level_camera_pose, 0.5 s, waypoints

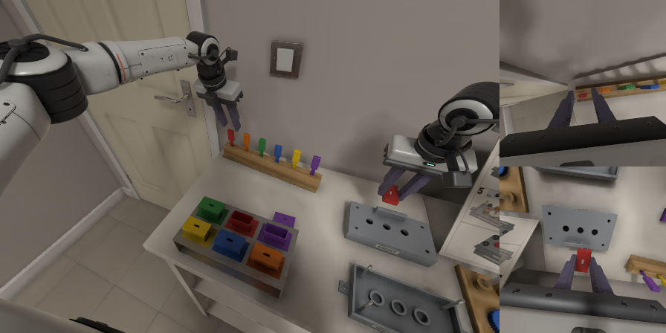R 355 394 325, 11 97 20, -91 2 42, 31. L -64 365 594, 17 94 30, 87 0 -49, 41. Base. Camera 502, 0 69 73, 100 0 0
R589599331511597520409502542031 L484591399517594530587500451041 B500500500

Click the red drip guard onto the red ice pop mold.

R552594325501596527402506480022
